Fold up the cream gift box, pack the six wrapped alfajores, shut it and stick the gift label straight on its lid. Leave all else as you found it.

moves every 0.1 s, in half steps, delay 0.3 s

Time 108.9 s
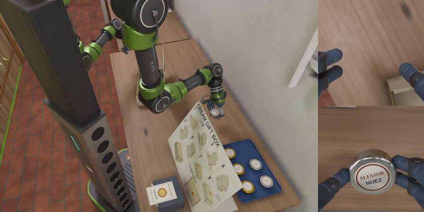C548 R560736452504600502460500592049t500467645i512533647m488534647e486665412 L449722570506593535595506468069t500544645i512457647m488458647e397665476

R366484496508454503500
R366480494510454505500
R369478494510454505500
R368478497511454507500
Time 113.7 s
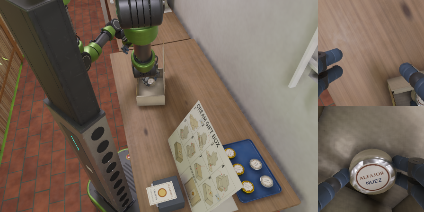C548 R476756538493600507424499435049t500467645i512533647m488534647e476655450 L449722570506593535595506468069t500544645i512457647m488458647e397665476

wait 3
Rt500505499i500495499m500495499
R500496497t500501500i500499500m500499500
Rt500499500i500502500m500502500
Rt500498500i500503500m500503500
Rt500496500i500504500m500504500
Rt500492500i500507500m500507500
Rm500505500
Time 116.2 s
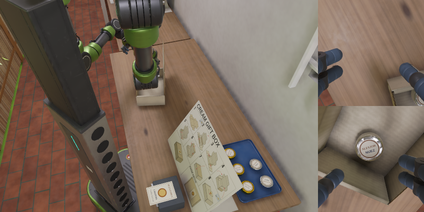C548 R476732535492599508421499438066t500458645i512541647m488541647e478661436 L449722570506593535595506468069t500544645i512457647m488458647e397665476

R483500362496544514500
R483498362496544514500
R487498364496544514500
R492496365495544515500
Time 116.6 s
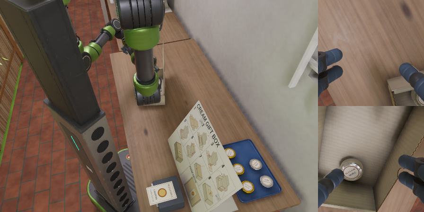C548 R473729514487599509409492459066t500458645i512541647m488541647e480665417 L449722570506593535595506468069t500544645i512457647m488458647e397665476

R507494370496544514500
R525494379495544512500
R546496390495544510500
R564498403494544505500
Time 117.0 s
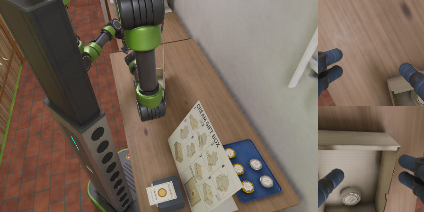C548 R470729491482598512403484484066t500458645i512541647m488541647e485665398 L449722570506593535595506468069t500544645i512457647m488458647e397665476

R582502417493546504500
R593506431493546501500
R599510444493546498500
R603514454492544497500
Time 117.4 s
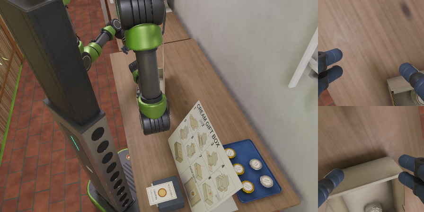C548 R478728470479597515404477514066t500458645i512541647m488541647e487660378 L449722570506593535595506468069t500544645i512457647m488458647e397665476

R606518467492544497500
R608522479489544496500
R610522487487544498500
R614522495486544496500
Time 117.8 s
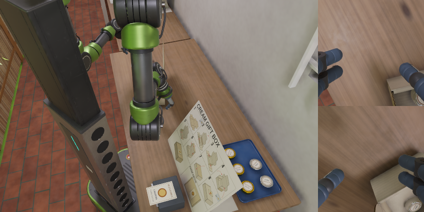C548 R493729461483597516410478538066t500458645i512541647m488541647e479658373 L449722570506593535595506468069t500544645i512457647m488458647e397665476

R618522499487544498500
R620522502486544499500
R623520503487544500500
R623518500487544500500
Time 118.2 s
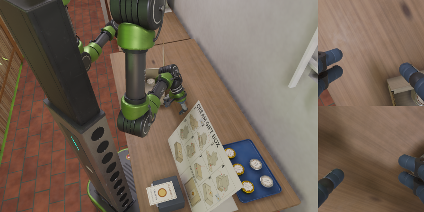C548 R512733457487598514423481561066t500458645i512541647m488541647e471661383 L449722570506593535595506468069t500544645i512457647m488458647e397665476

R622514496487546500500
R620510487487546500500
R614504474488544502500
R606498454490544501500
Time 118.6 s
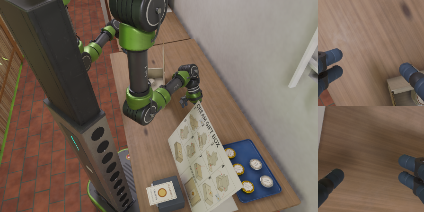C548 R536737457490599509445486583066t500458645i512541647m488541647e478665404 L449722570506593535595506468069t500544645i512457647m488458647e397665476

R595492435491544502500
R583488416493546501500
R571486398493546501500
R557486385494546500500
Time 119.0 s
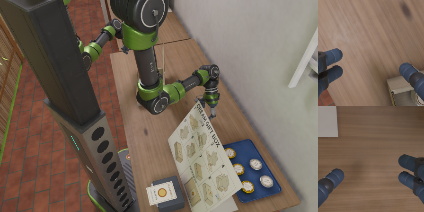C548 R553738453490599506467491594066t500458645i512541647m488541647e487665412 L449722570506593535595506468069t500544645i512457647m488458647e397665476

R547488376496544501500
R540488371496544501500
R536490369496544501500
R534492371496546501500
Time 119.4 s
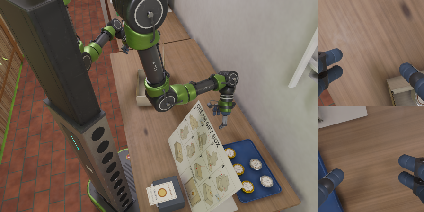C548 R566737437490599506494494600066t500458645i512541647m488541647e494664414 L449722570506593535595506468069t500544645i512457647m488458647e397665476

R534496371496546501500
R534498371494546502500
R533498369494544502500
R529496368494544502500
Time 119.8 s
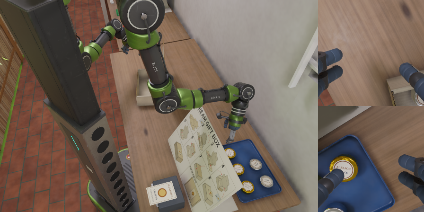C548 R573735414491599507521495598066t500458645i512541647m488541647e498664411 L449722570506593535595506468069t500544645i512457647m488458647e397665476

R520496391494536502500
R511496433496522501500
hold
hold
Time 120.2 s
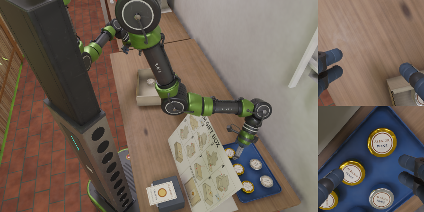C548 R579735389491599507550498587066t500458645i512541647m488541647e510661405 L449722570506593535595506468069t500544645i512457647m488458647e397665476

hold
hold
hold
R497500500
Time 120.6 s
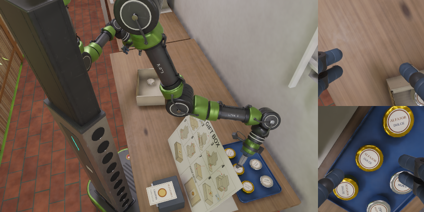C548 R580735383491599506555500583066t500458645i512541647m488541647e511660404 L449721570506593535595506468069t500544645i512457647m488458647e397665476

R496500501
hold
hold
R498498501
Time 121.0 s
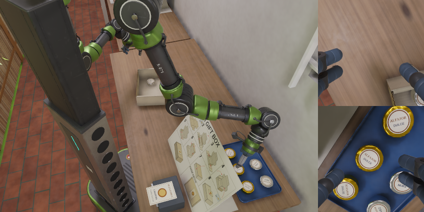C548 R580735383491599506555500583066t500458645i512541647m488541647e511660404 L449722570506593535595506468069t500544645i512457647m488458647e397665476

hold
hold
R501538492500506500500
R501574486499510498500
R501594486499510498500
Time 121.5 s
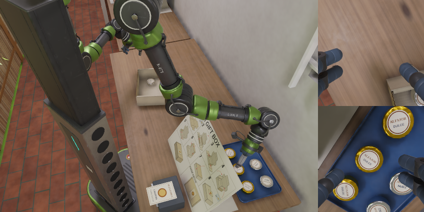C548 R580735383491599506555500583066t500458645i512541647m488541647e511661405 L449722570506593535595506468069t500544645i512457647m488458647e397665476

R499588490
R499572496
R496556498502502499500
R497532500
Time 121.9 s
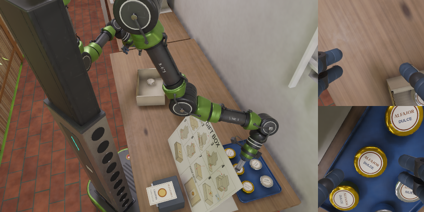C548 R580747382491599506559500581066t500458645i512541647m488541647e518658403 L449722570506593535595506468069t500544645i512457647m488458647e397665476

hold
hold
hold
Rt500504501i500496500m500496500
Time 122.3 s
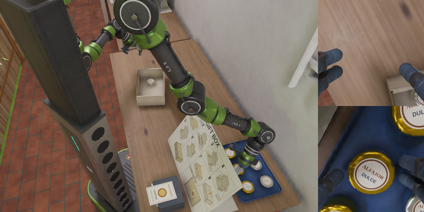C548 R580756381492599507560500580066t500458645i512541647m488541647e522656402 L449722570506593535595506468069t500544645i512457647m488458647e397665476

Rt500511501i500489500m500489500
Rt500504500i500497500m500497500
Rt500502500i500498500m500498500
Rt500502500i500499500m500499500
Rt500507499i500495499m500495499
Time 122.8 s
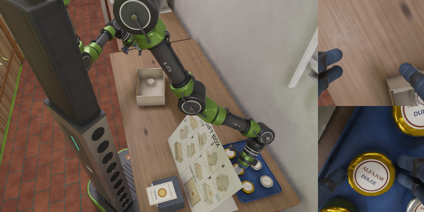C548 R580756381492599507560500580058t500462646i512537647m488538647e522656402 L449722570506593535595506468069t500544645i512457647m488458647e397665476

Rt500511498i500492499m500492499
Rt500512497i500491498m500491498
R499492498t500510498m500491499
R500456500t500511498i500490499m500490499
R498418504500498500500
R492400531500488500500
